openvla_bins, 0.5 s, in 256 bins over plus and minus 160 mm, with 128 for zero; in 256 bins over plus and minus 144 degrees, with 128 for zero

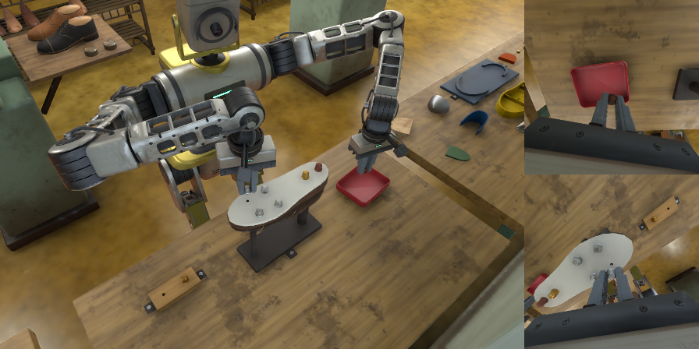R -32 27 794, -1 67 74, -97 17 -16, 16. L 287 -19 1037, 0 67 74, -93 28 -26, 14. Base. Camera 862, 1 -67 -74

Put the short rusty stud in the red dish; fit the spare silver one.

128 128 128 128 125 125 0 128 132 133 128 130 130 0 128 128 128
